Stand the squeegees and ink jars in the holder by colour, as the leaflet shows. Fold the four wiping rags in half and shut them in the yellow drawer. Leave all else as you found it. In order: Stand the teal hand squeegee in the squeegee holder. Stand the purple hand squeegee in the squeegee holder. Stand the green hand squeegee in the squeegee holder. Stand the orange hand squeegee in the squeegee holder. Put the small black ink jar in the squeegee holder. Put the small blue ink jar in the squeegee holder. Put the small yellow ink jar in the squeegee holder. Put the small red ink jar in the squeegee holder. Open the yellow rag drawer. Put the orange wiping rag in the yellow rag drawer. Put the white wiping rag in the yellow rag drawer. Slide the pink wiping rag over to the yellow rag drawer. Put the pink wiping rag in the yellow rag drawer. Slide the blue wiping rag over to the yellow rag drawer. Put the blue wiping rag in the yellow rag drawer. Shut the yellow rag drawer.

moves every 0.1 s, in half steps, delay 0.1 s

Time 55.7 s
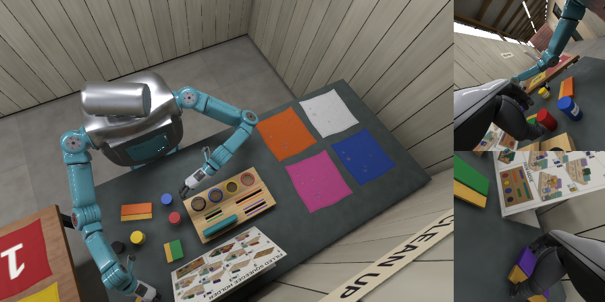C565 R442801220491597476591498458068t515502624i521585625m504586625e377766293 L478766321470591471565542564044t515483625i521424626m504424625e542759406

hold
Ri499482498
R500500500 L500498500498500500500
R500490500e505490503 L500490500e494500501
R500472500e507474507 L500476502e488492500
R500454500e510456511 L498458502e486478498
R500442500498500500500e510446511 L498448502500500498500e485468496
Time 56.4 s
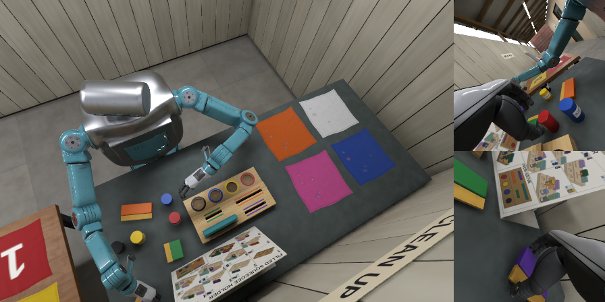C565 R442799220491597476591498458068t515502624i521585625m504586625e378764294 L478763321469591471565542563044t515483625i521424626m504424625e541759406

R500446500e510444511 L500450500e486464498
R500454500e510446511 L502456500e486464502
R500460500e510448511 L500460500e488466504
R502464500e510448511 L500462500e488466504
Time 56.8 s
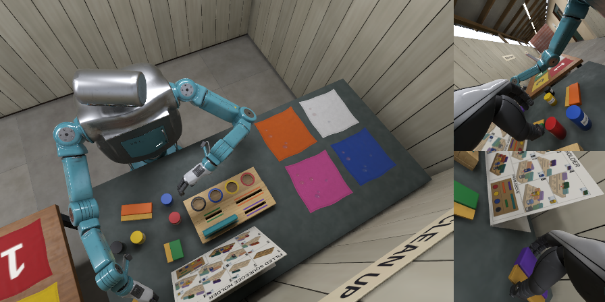C565 R441787220491596475591498458068t515502624i521585625m504586625e380752296 L478752321470591470565542563044t515483625i521424626m504424625e538751405

R500466500e512448510 L500464500e488468504
R500464500e512446512 L500464498e486468502
R502464500e514444512 L500464498e486468502
R500474500e516444512 L502474500e485472507
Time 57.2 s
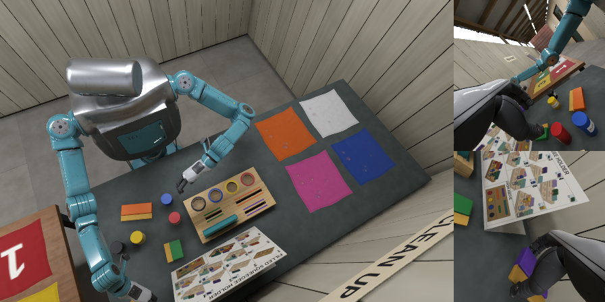C565 R442779220491596475591498459068t515502624i521585625m504586625e383741298 L478744321470591471565542563044t515483625i521424626m504424625e536744406

Re513466508 L502488498e487488504
R500500500
hold
hold
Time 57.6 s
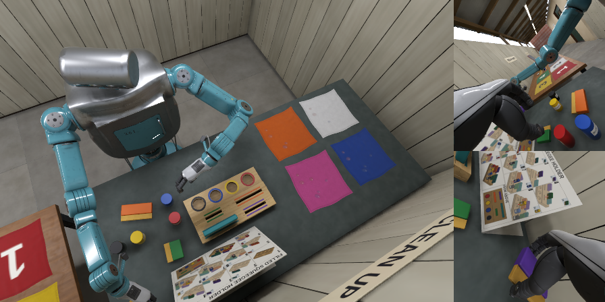C565 R441777220491596475591498458068t515502624i521585625m504586625e385733300 L478741321470591471565542563044t515483625i521424626m504424625e533741406

R500496500500500500500 L500498502
R500496502
R499496506502498498500 L500500500500500502500
R496496511501496496500
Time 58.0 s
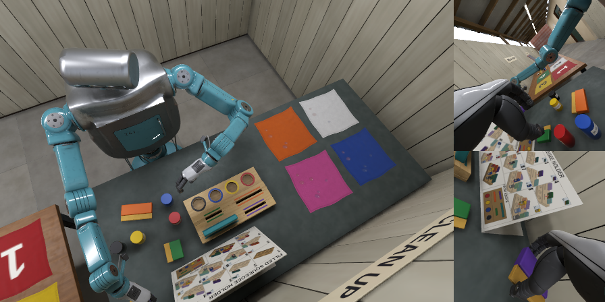C565 R442776220491597475591498458068t515502624i521585625m504586625e385733300 L478741321470591471565542563044t515483625i521424626m504424625e533741406

R490490526500492490500
R484486541502486486500
R480482554503482481500
R478480562504480477500
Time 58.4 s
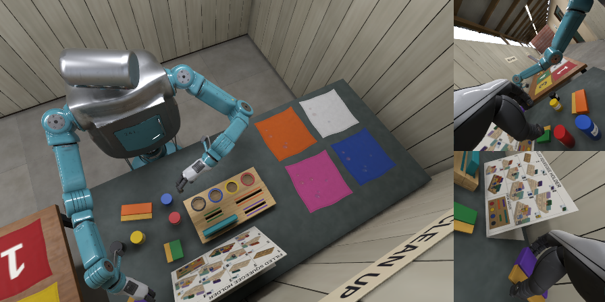C565 R440775226499597476593492464068t515502624i521585625m504586625e378741301 L478741321469591471565542563044t515483625i521424626m504424625e533741407

R477478569504478475500
R477478571506478475500
R477478571506476475500
R479480570506476475500
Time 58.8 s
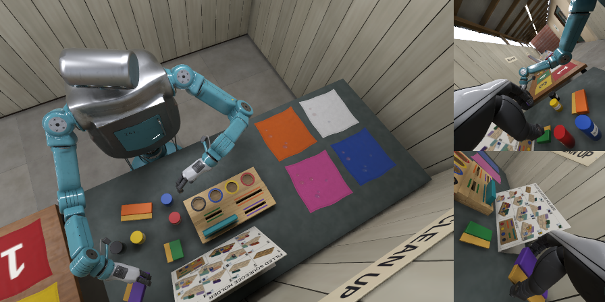C565 R436770240519596480595477478068t515502624i521585625m504586625e365752307 L478741321469591471565542563044t515483625i521424626m504424625e533741407

R485482569504478475500
R493486568504478475500
R503488568506478475500
R513492569506476475500
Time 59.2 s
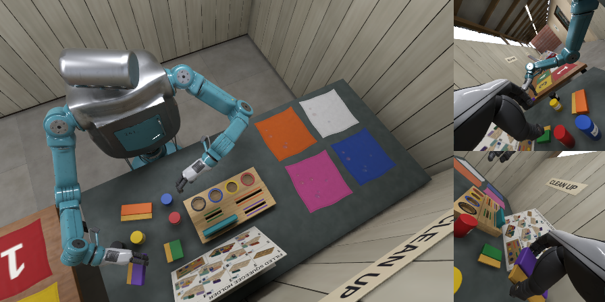C565 R434766255539591488591460493068t515502624i521585625m504586625e357760314 L478741321469591471565542563044t515483625i521424626m504424625e533741407

R519494568506476475500
R519496568504478475500
R522496569504478475500
R522496569504478475500
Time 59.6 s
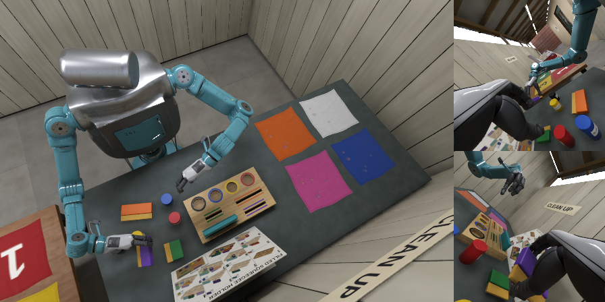C565 R438765270556583499582444506068t515502624i521585625m504586625e356766321 L478741321469591471565542563044t515483625i521424626m504424625e533741407

R523496567506478475500t500528498
R523496565506478475500
R523496567504478475500e526524534
R522498569504476475500e528522536
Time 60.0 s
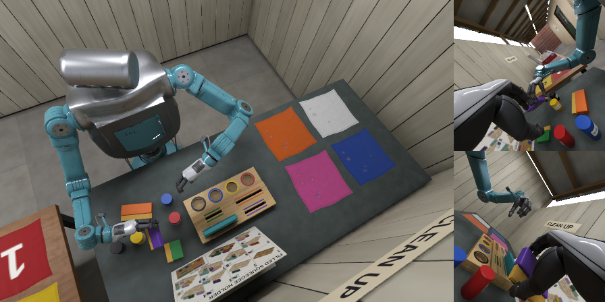C565 R443763286570570512569429516068t515502624i521585625m504586625e359771328 L478741321469591471565542563044t515483625i521424626m504424625e533741407

R523498567504476475500e522518533
R523496567504478475500e506510521
R523496567504478477500e494506513
R523496565504478477500e498504512
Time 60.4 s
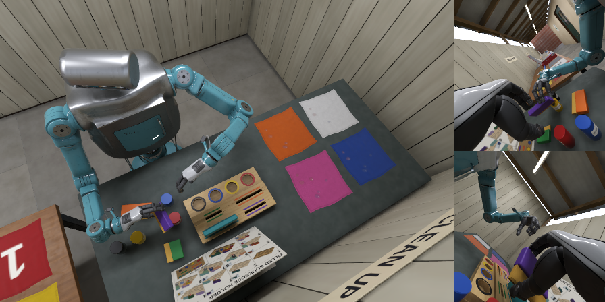C565 R449762301578556526551417524068t515502624i521585625m504586625e363775335 L478741321469591471565542563044t515483625i521424626m504424625e533741406

R522498559504480477500e504506512
R519498552503482481500e506504509
R514500538502488488500e502502502
R508498523503492491500e498498498
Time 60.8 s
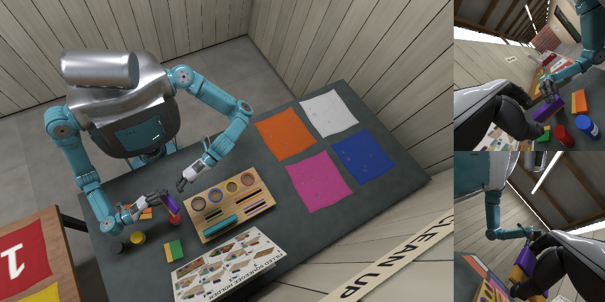C565 R453761314581542540533410528068t515502624i521585625m504586625e363776337 L478741321469591471565542563044t515483625i521424626m504424625e533741406

R504500510501496496500e498498498
Re500500498
hold
R500498500
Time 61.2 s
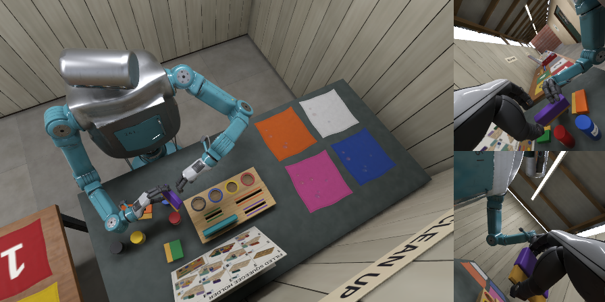C565 R455761318582539543529408528068t515502624i521585625m504586625e363776337 L478741321469591471565542563044t515483625i521424626m504424625e533741406

hold
L498502498
L493504497
L485508492
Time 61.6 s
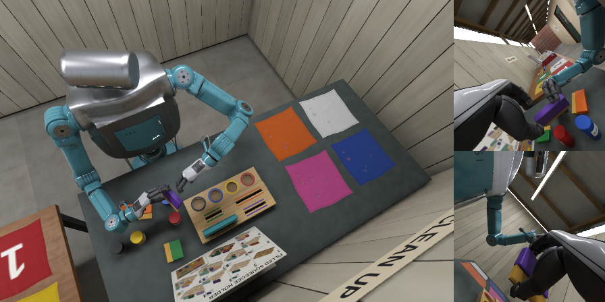C565 R455761318581539543529408528068t515502624i521585625m504586625e363776337 L478741321469591471565542563044t515483625i521424626m504424625e533741406

L478514489500498502500
L473520484
L469524483
L471526484
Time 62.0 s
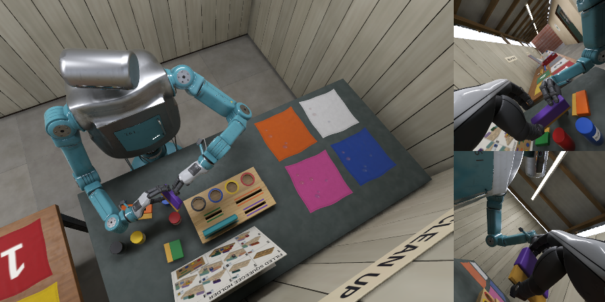C565 R455761318581539543529408528068t515502624i521585625m504586625e363776337 L474744318469590471564543564044t515483625i521424626m504424625e531743404

L477526485500498502500
L482526487
L486526490
L489526492
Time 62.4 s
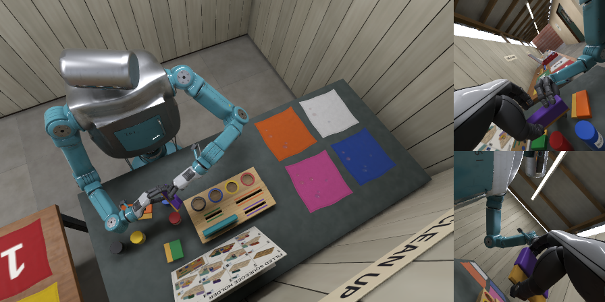C565 R455761318581539543529408528068t515502624i521585625m504586625e363776337 L468749315468590471563543565044t515483625i521424626m504424625e528747401

L490526491
L493522493
L495518495
L495512495
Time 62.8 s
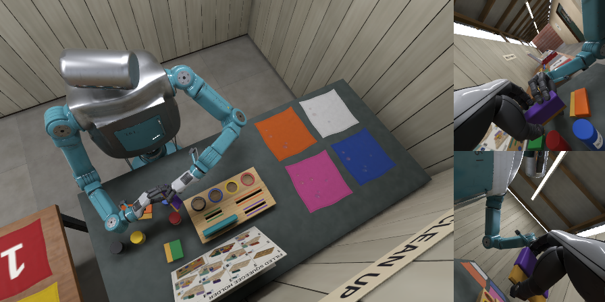C565 R455761318581539543529408528068t515502624i521585625m504586625e363776337 L466755313468590471563543564044t515483625i521424626m504424625e526749401

L497508496
hold
L500502500
hold
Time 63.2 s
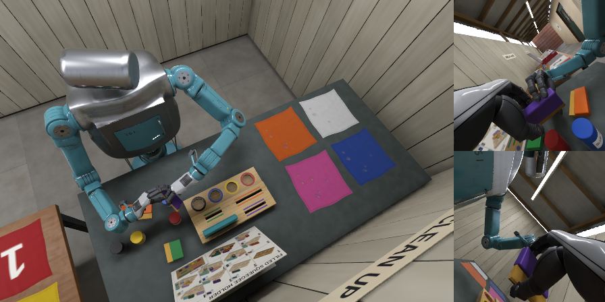C565 R455761318581539543529408528068t515502624i521585625m504586625e363776337 L466757313468590471563543564044t515483625i521424626m504424625e526750401

hold
Lt500497500i500503500m500502500
Lt500493500i500506500m500505500
hold
Lt500495500i500506500m500505500
Lt500495500i500506500m500505500
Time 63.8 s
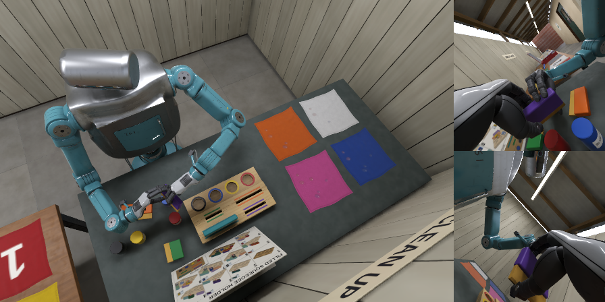C565 R455761318581539543529408528068t515502624i521585625m504586625e363776337 L466757313468590471563543564035t515478625i521429626m504428625e526750401

Li500506500m500505500
Lt500496500i500506500m500505500
Lt500495500i500501500m500505500
Lt500495500m500505500
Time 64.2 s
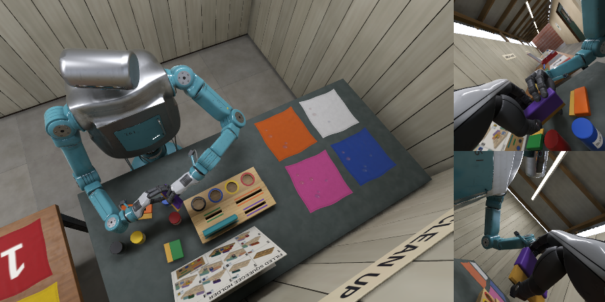C565 R455761318581539543529408528068t515502624i521585625m504586625e363776337 L466757313468590471563543564024t515473625i521434626m505433625e526750401

Lt500495500m500505500
Lt500495500m499500500
Lt500498499i500503499m500501499
Lt500492497i499508498m500504498
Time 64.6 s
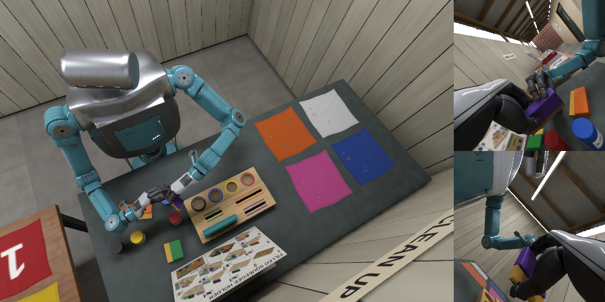C565 R455761318581539543529408528068t515502624i521585625m504586625e363776337 L466757313468590471563543564018t516469625i521434626m504437626e526750401

Lt501486495i499512497m500508497
Lt501482494i499513496m500508497
Rt502528498
hold
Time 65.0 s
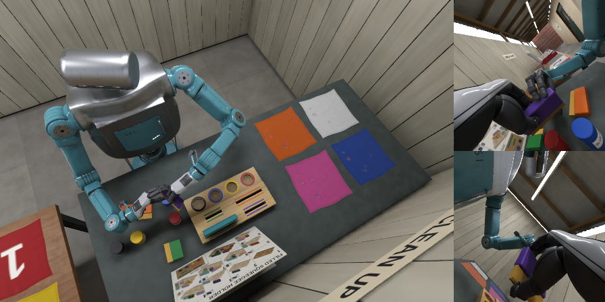C565 R455761318581539543529408528068t515502624i521585625m504586625e363776337 L466757313468590471563543564015t515467624i521437625m504438625e526750401

hold
Rt501517500i500489499m500495499
Rt500503500i500498500m500499500
Rt500499500i500501500m500501500
Rt500499500i500501500m500502500
Rt500499500i500502500m500502500
Rt500498500i500503500m500503500
Rt500493500i500511500m500509500
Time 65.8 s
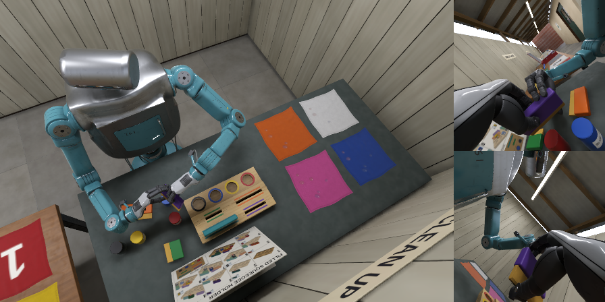C565 R455761318581539543529408528074t515499624i521587625m504588625e363776337 L466757313468590471563543564015t515467624i521437625m504438625e526750401

Rt500489499i500512501m500514500
Rm500512500
Rt500497499i500506499
Rt500501500
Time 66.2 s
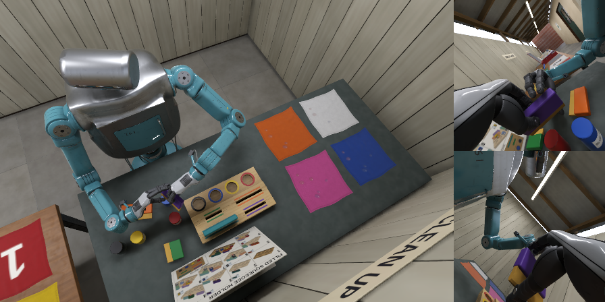C565 R455761318581539543529408528096t515489623i521600626m504602626e363776337 L466757313468590471563543564015t515467624i521437625m504438625e526750401

hold
hold
hold
R495498497
R487496494
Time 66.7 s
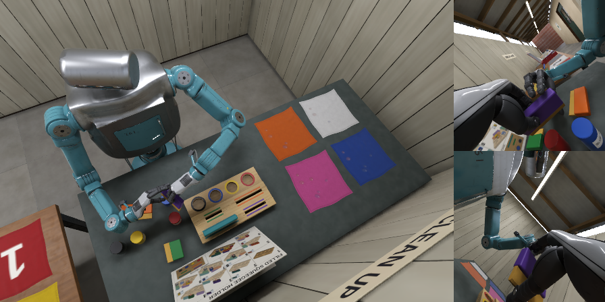C565 R455761318581539543529408528096t515490623i521599626m504603626e363776337 L466757313468590471563543564015t515467624i521437625m504438625e526750401

R476490488
R467484483
R460480478500502500500
R459482474502504502500
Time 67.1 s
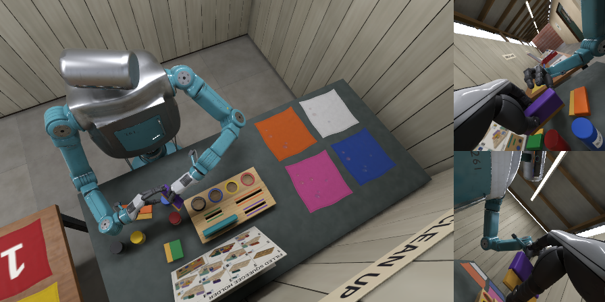C565 R449758315582539543529408528096t515490623i521599626m504603626e360776336 L466757313468590471563543564015t515467624i521437625m504438625e526750401

R469488473503510508500 L506500501502498500500
R481492473506514511500 L514500502504494499500
R494498475509520515500 L527500502504488499500
R502502475509524519500 L539502502506484499500
